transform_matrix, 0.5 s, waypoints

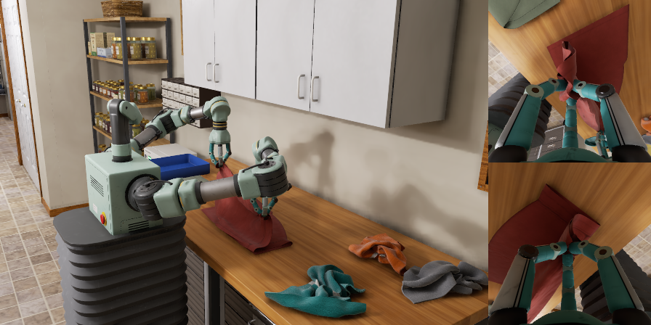R 459 -217 130, 0 0 -100, -100 0 0, 4, tips 0 -13 143, 7 3 143, -10 2 144. L 491 147 223, 0 0 -100, 100 1 0, 6, tips 0 9 145, 8 -7 145, -13 -4 144. Base. Camera -447 -1469 765, 53 80 -28, 84 -55 1
right matrix: 0.003 -1.000 -0.005 0.459 -1.000 -0.003 0.005 -0.217 -0.005 0.005 -1.000 0.130; gripper: 0.004; thumb: 0.000 -0.013 0.143; index: 0.007 0.003 0.143; middle: -0.010 0.002 0.144
left matrix: -0.006 1.000 -0.005 0.491 1.000 0.006 0.002 0.147 0.002 -0.005 -1.000 0.223; gripper: 0.006; thumb: 0.000 0.009 0.145; index: 0.008 -0.007 0.145; middle: -0.013 -0.004 0.144
base: 0.000 0.000 0.000

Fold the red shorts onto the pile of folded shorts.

right matrix: 0.002 -0.994 -0.113 0.468 -1.000 -0.002 0.001 -0.217 -0.001 0.113 -0.994 0.110; gripper: 0.020; thumb: 0.000 0.007 0.130; index: -0.020 -0.012 0.120; middle: 0.021 -0.012 0.120
left matrix: -0.005 1.000 -0.023 0.531 1.000 0.005 -0.003 0.142 -0.003 -0.023 -1.000 0.190; gripper: 0.024; thumb: 0.000 -0.016 0.128; index: -0.022 0.013 0.118; middle: 0.017 0.010 0.121
